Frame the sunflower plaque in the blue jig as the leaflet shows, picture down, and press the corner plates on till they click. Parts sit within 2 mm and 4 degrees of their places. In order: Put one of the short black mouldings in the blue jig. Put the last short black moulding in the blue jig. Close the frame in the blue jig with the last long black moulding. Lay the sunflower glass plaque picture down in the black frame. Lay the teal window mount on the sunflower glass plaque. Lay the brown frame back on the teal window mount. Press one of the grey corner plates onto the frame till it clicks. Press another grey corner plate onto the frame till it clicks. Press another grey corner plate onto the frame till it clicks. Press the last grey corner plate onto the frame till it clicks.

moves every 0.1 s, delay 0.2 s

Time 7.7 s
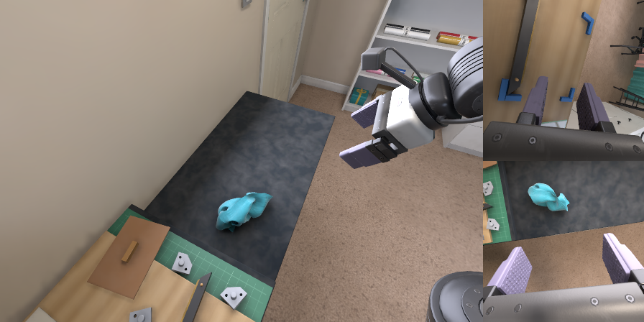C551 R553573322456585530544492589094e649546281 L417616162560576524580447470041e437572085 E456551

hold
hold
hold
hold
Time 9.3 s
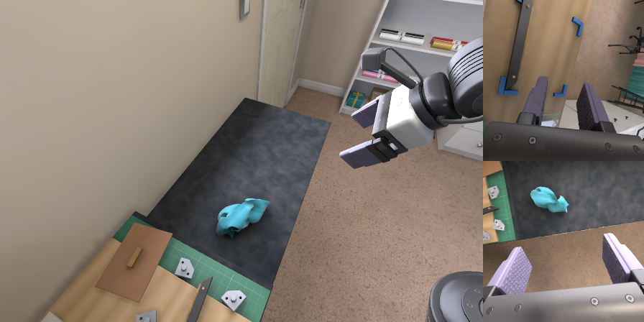C550 R551573320455585529544492590094e648547280 L416617159559576525580447471041e437572083 E456551

R500479500e500479500 L500478500e500479500
R500479500e500479500 L500479500e500479500
R500479500e500479500 L500479500e500479500
R500479500e500479500 L500479500e500479500
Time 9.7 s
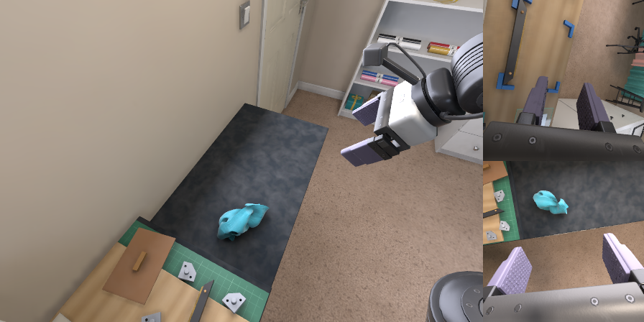C550 R552573326456585530544492589094e648548285 L416617166560576524580447470041e436573089 E456551

R500480500e500479500 L500480500e500479500
R500479500e500479500 L500480500e500479500
R500480500e500480500 L500480500e500479500
R500481500e500480500 L500480500e500480500
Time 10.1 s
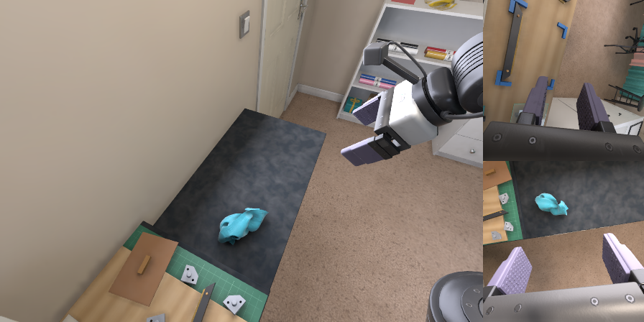C551 R550569322456585530544492590094e647544281 L415612161560576525580447471041e436569084 E456551

R500480500e500480500 L500479500e500480500
R500479500e500479500 L500479500e500479500
R500478500e500479500 L500479500e500479500
R500479500e500479500 L500480500e500479500
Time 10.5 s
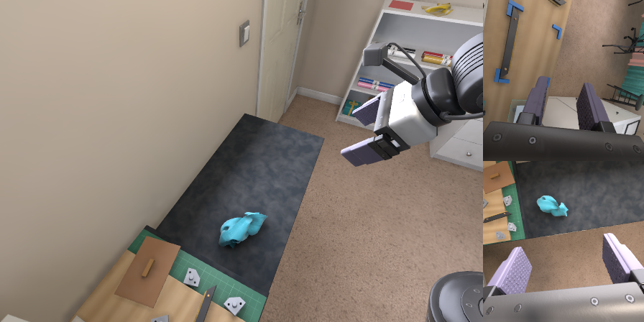C550 R550573327456585530544492589094e646547286 L414616166560576525580447470041e435573089 E456551

R500480500e500479500 L500480500e500479500
R500480500e500479500 L500479500e500479500
R500478500e500479500 L500478500e500478500
R500479500e500479500 L500479500e500479500
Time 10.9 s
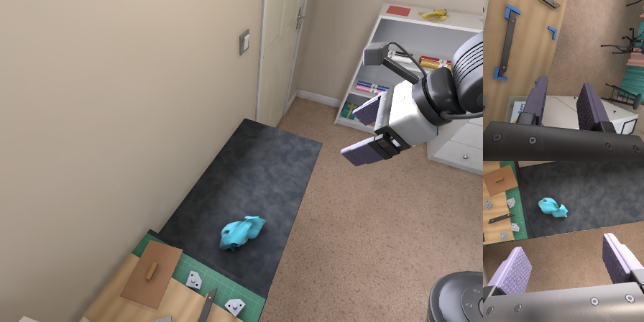C551 R552570321456585530545492589094e648545280 L415614162560576524579447470041e435571084 E456551

R500480500e500479500 L500480500e500479500
R500479500e500479500 L500479500e500479500
R500479500e500479500 L500479500e500479500
R500480500e500479500 L500480500e500479500
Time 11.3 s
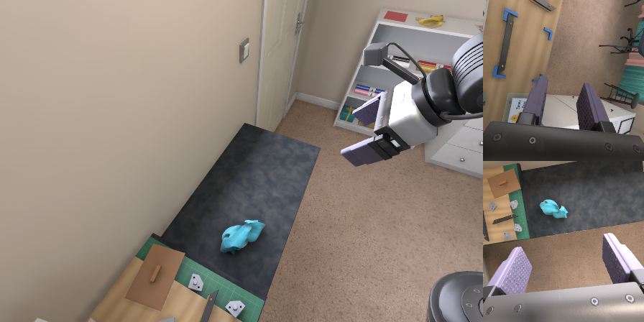C551 R552572323456585530544492589094e649546282 L416615163560576524580447470041e436572086 E456551

R500479500e500478500 L500479500e500478500
R500478500e500478500 L500478500e500478500
R500477500e500478500 L500477500e500478500
R500478500e500478500 L500478500e500479500
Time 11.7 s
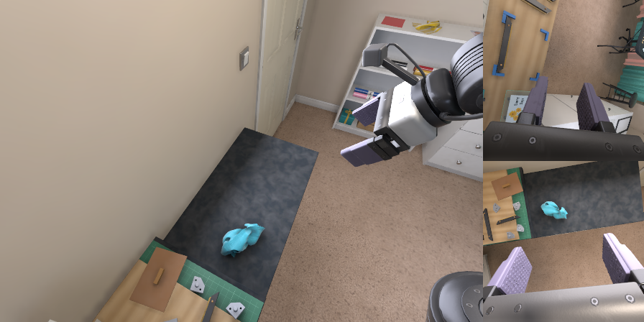C550 R554570325456585530545492589094e650544283 L417613165560576524579447470041e437570088 E456551

R500478500e500478500 L500478500e500478500
R500479500e500478500 L500479500e500478500
R500480500e500478499 L500480500e500478500
R500483500e500479499 L500483500e500479500
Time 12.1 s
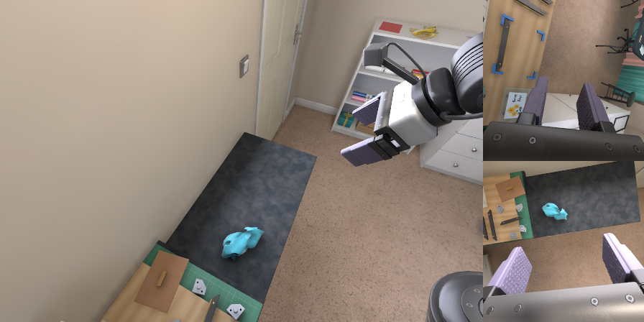C550 R554570322456585530545492589094e651545281 L418614163560576524580447470041e438571086 E456551

R500487500e500482499 L500487500e499482500
R500490500e500488500 L500490500e500487500
R500493500e500494500 L500494500e500493500
L500497500
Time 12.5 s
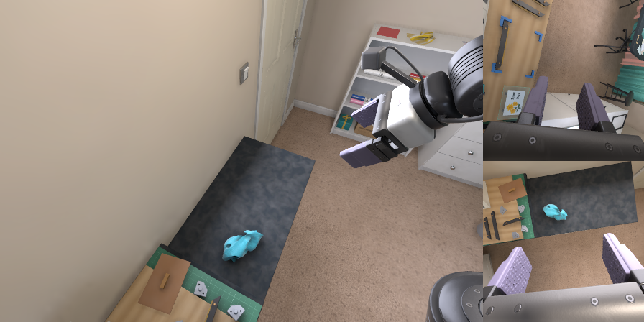C550 R549569324456585529543492590094e646542283 L414613163559576525580447471041e435568086 E456551

hold
hold
hold
E508503
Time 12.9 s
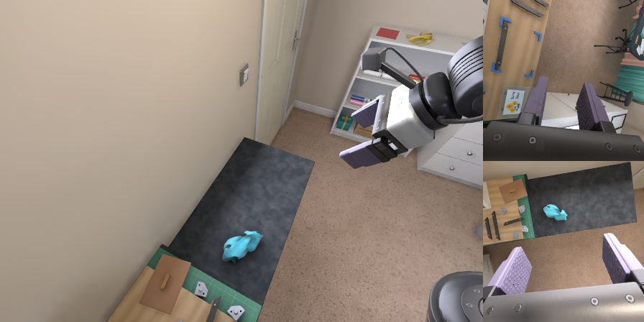C551 R552574320456585530544492589094e649547279 L416617160560576524580447470041e436572084 E456551

E530510
E562521
E596532
E621540
E634544
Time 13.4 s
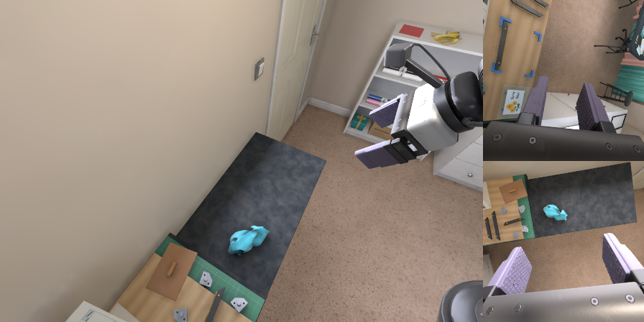C552 R556572319458585532550492586094e649545272 L409616168561576521578447465041e425571090 E463553

E631543
E612537
E581527
hold
